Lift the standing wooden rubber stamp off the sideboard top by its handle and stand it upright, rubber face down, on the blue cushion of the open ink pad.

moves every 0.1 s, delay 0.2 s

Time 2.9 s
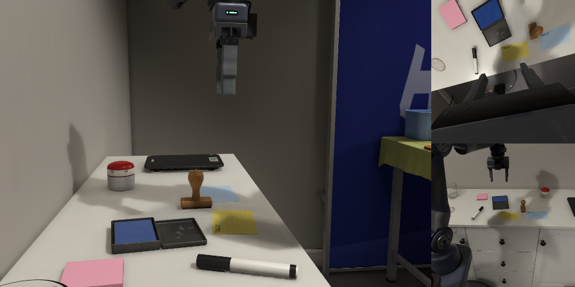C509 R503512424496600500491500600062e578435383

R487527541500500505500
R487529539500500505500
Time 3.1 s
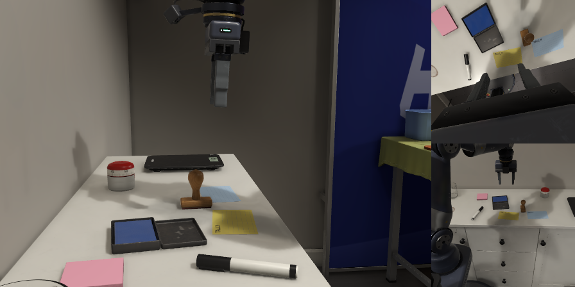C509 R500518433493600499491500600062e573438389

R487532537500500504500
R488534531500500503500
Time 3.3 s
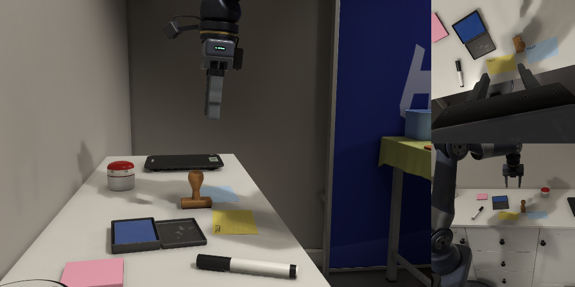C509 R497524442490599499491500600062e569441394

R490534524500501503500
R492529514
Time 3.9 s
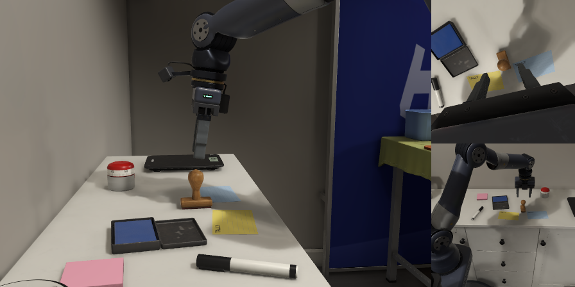C509 R492542454486599499491500600062e560450405

hold
hold
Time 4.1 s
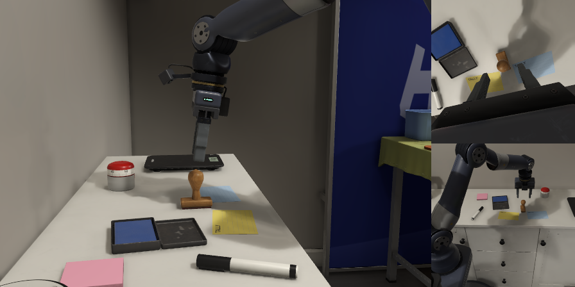C509 R492542454485599499491500600062e561450405

hold
hold
R501499499
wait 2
R500501500
R499511500
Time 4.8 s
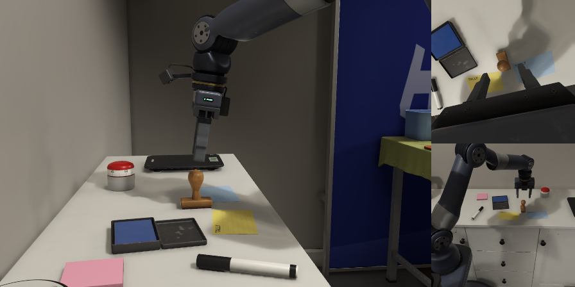C509 R492542453485599499491500600062e561450404

R497522500499499500500
R496527499
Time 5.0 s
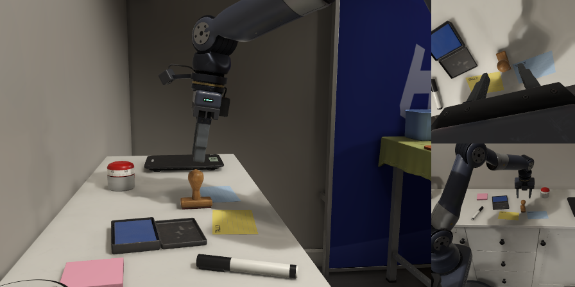C509 R492544453485599499491500600062e560450405

R496526499
R497521499
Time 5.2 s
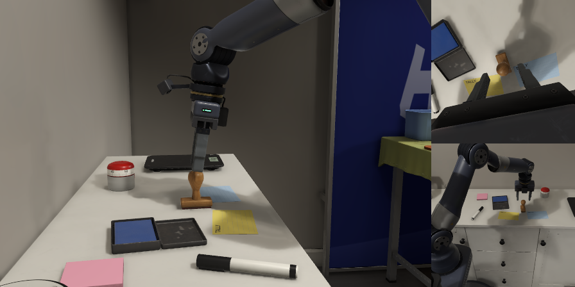C509 R491550453485599498491501600062e558453407

R498514500
R500507500
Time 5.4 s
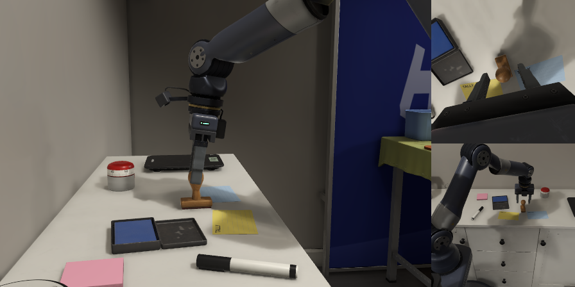C509 R490554453485599498491501600062e557454407

hold
hold
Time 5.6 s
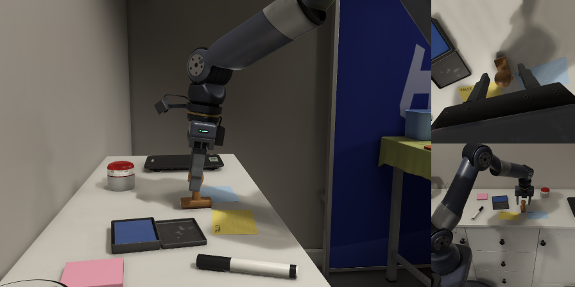C509 R490557453485599498491501600062e555455408

R500499499500500500460
R500499499500500500460
R501499500500500500460
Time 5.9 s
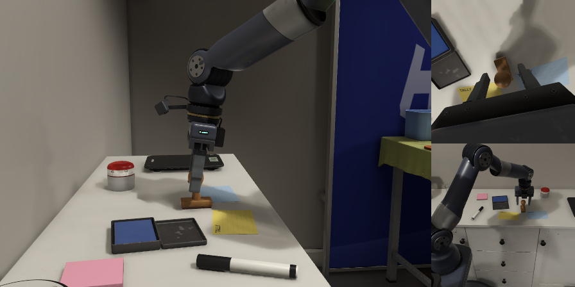C509 R490557453485599498491501600062e555456408

R501499500500500501460
R501499500500500501460
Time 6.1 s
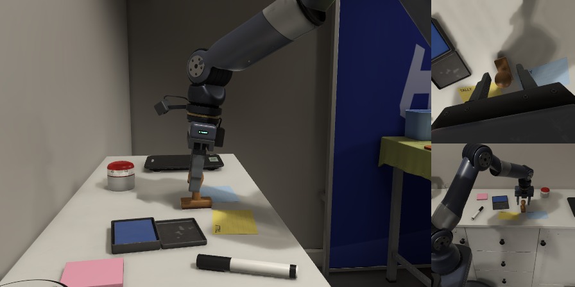C509 R490557453485599498491501600047e555456408

R501500500500500500467
hold
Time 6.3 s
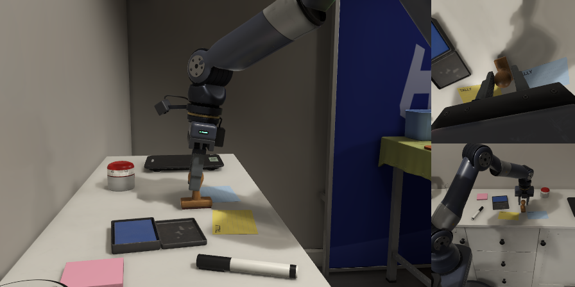C509 R490557453485599498491501600031e555455408

R500500499
hold
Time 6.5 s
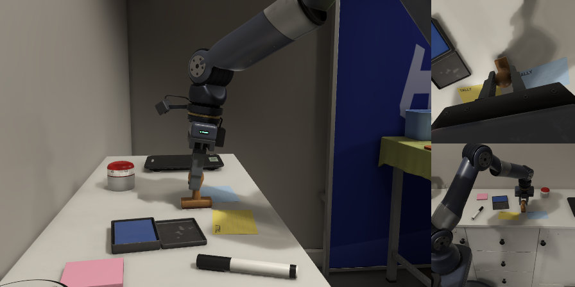C509 R490557453485599498491501600030e555455408

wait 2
R500487499
R499475497500502500500
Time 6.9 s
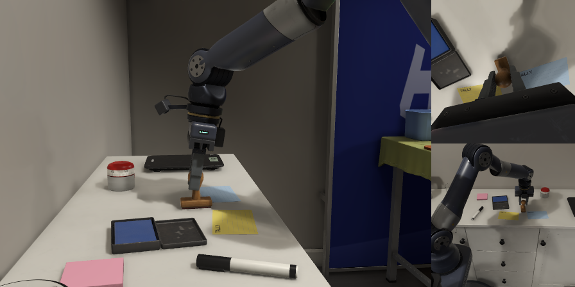C509 R490557453485599498491501600030e555455408

R497470494501508500500
R496473490500514500500
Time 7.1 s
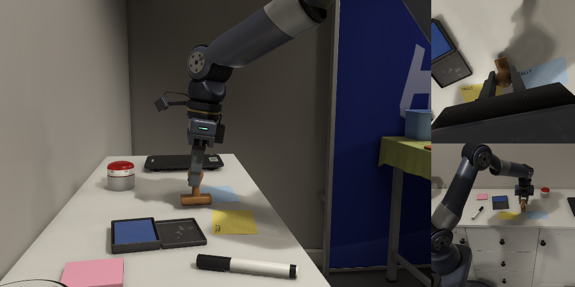C509 R489552453485599498492501600030e557454407

R494477487500517500500
R492484485500518500500
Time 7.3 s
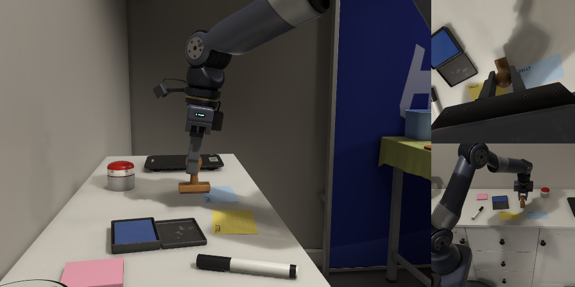C509 R488546451485599500502500600030e558451404

R491489483500518500500
R491492483500517500500
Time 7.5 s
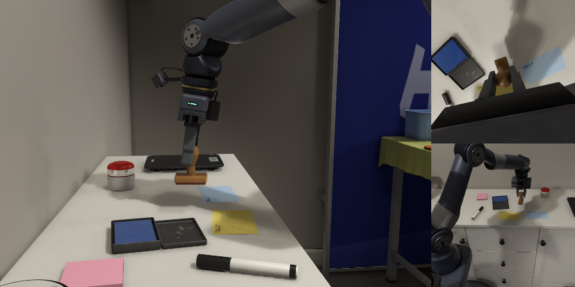C509 R486542448485599502516500599030e558450401

R492494483500517500500
R492496484500518500500
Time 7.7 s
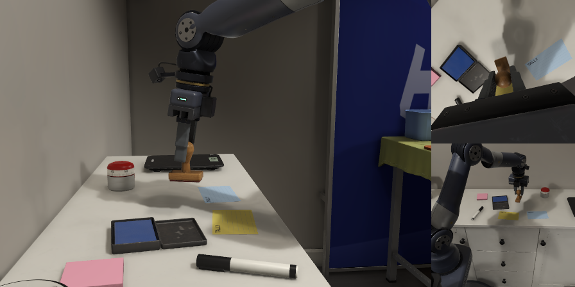C509 R484541444486599504529500596030e558449399

R492497483500518501500
R492498484500517501500
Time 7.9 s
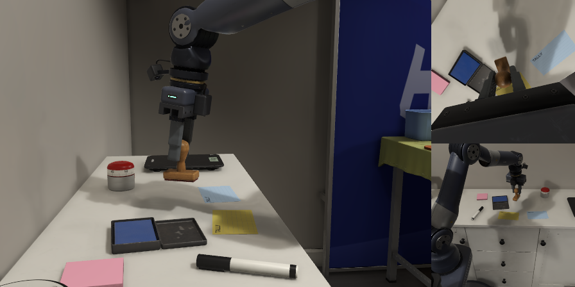C509 R482540440486599506541500591030e557448396

R492498484500517500500
R492499484499517500500
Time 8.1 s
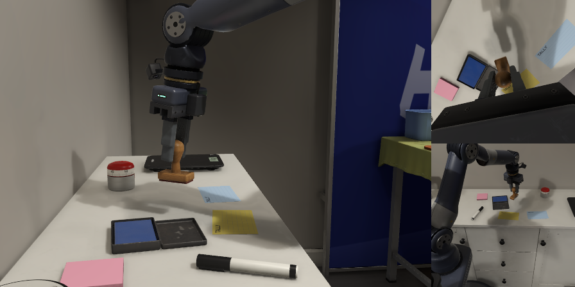C509 R480540437487599508553500585030e557448394

R492500485500518500500
R492500484500518500500
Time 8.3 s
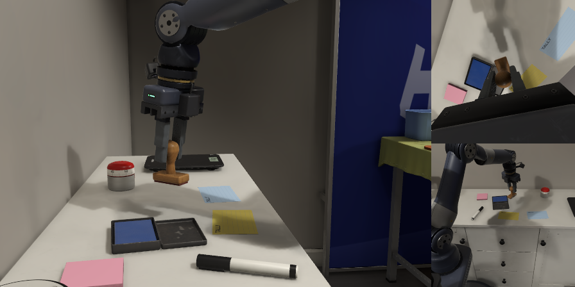C509 R479539433488599509563500577030e555448393

R492501483500517500500
R493501483500517500500
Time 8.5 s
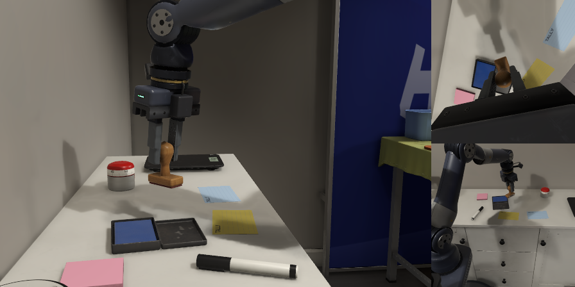C509 R477540430490599511573500568030e554448391

R492502483500517500500
R491502483500518501500
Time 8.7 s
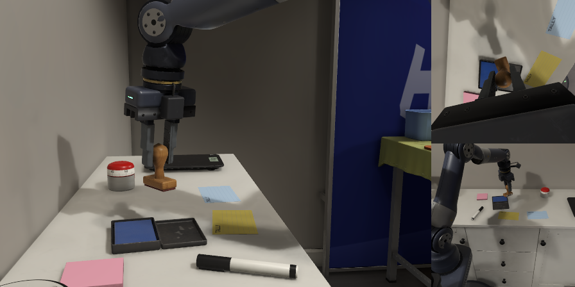C509 R475540426491599513582500558030e552449389

R491503482500518501500
R491505480500517500500
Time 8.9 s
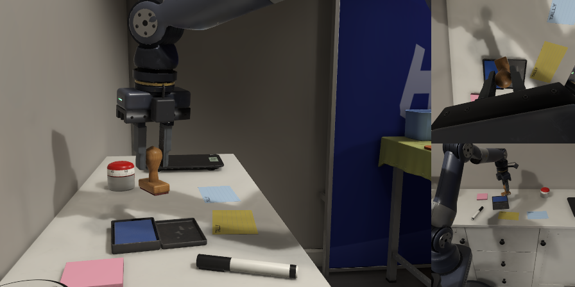C509 R473541423493599514589500546030e551450388

R491507481500516500500
R491508482500514500500
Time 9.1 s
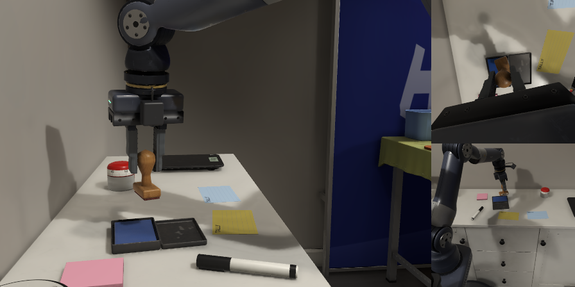C509 R470542418495599515594500534030e548451386

R494509487499509500500
R496510491499505500500
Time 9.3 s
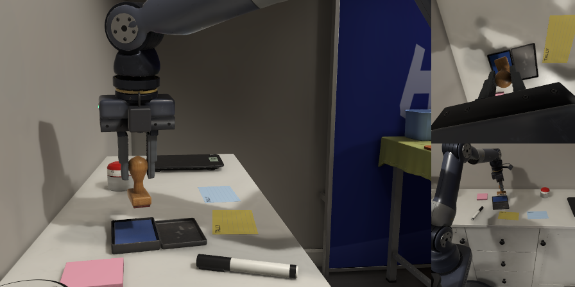C509 R468544414496599515597500523030e546453384

R499506496500502501500
hold
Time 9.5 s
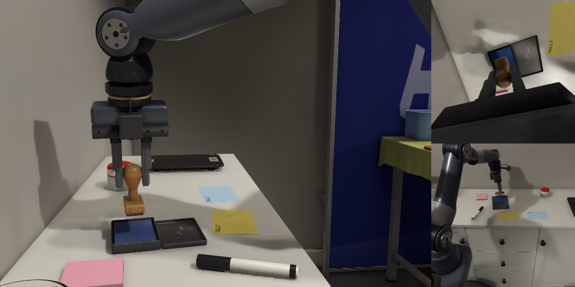C509 R467546412497599515598500519030e544454384

hold
hold
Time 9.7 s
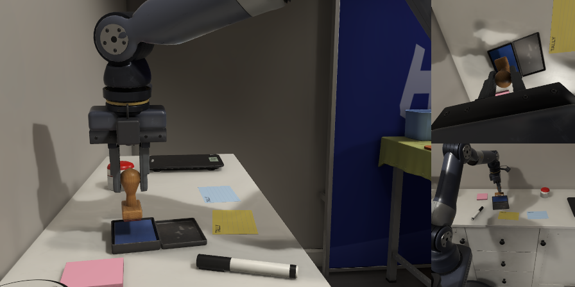C509 R467547412497599515598500519030e544454384

R501505501498502499500
R502511502497503498500
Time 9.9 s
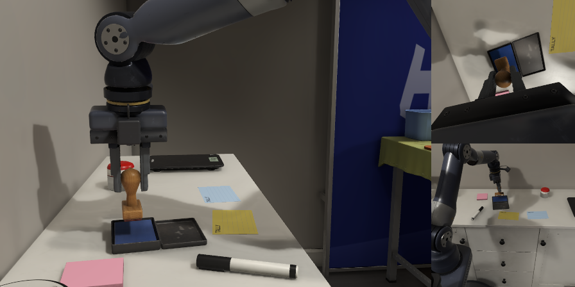C509 R467547412497599515598500519030e544454384

R503514503497503499500
R503512502498502499500
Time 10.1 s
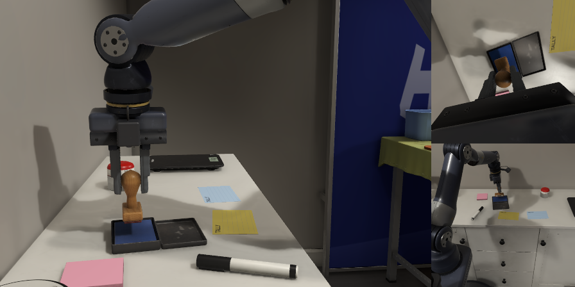C509 R467549412499599513599499517030e543456385

R502510501
R501508501
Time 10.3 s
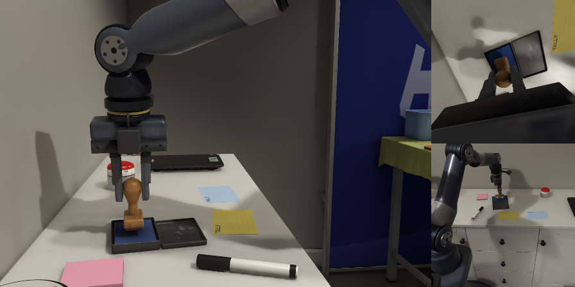C509 R468552413499599511599499515030e542457386

R501504501
hold
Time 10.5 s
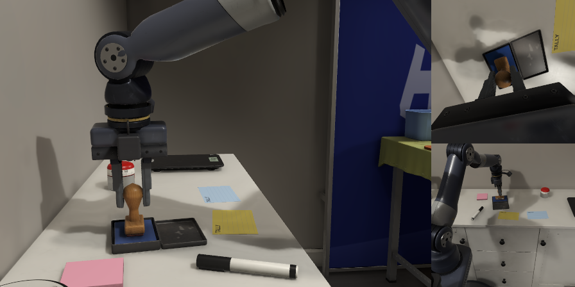C509 R468554413499599511599499515030e541457386

R501504500
hold
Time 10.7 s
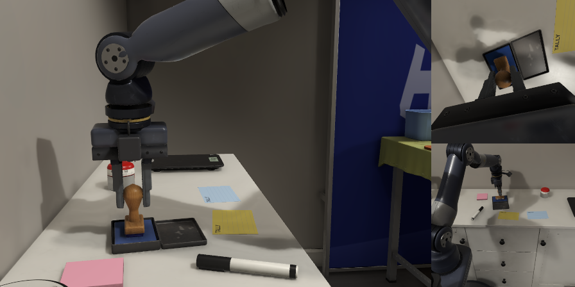C509 R468554413499599511599499515030e541457386

R501504500500500500516
hold
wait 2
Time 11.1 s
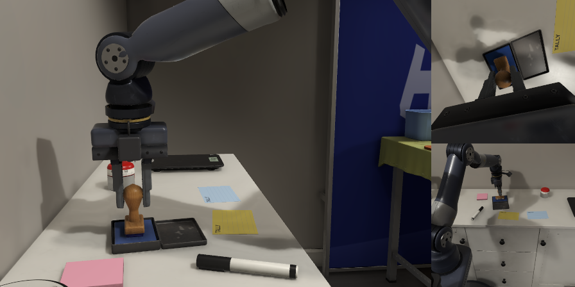C509 R468554413499599511599499515034e541458386

R501496500500500500524
R501487499
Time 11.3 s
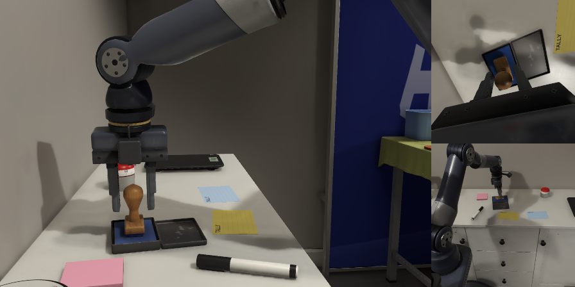C509 R468555413499599511599499515046e541458386

R501476498500500500540
R501464497500500500540
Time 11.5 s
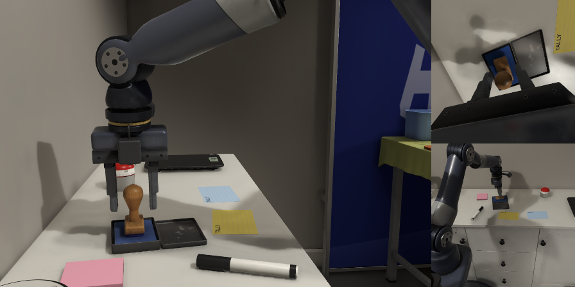C509 R468554413500599511599499515059e542457386

R502457496500500500538
R501457496
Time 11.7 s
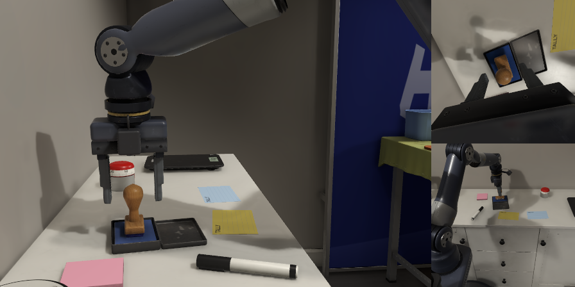C509 R468548412499599511599499515077e544455385

R501463497
R501472498
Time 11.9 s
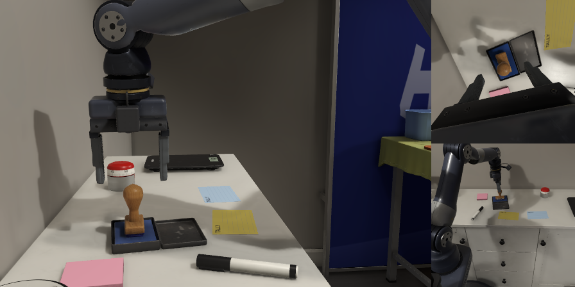C509 R468538411499599511599499515095e547452384

R501481499
R501491499
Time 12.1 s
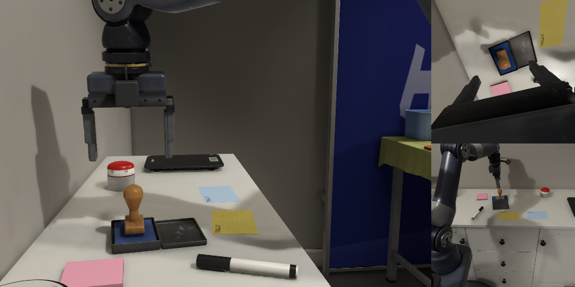C509 R468531411499599511599499515110e548451383

R501497500
hold
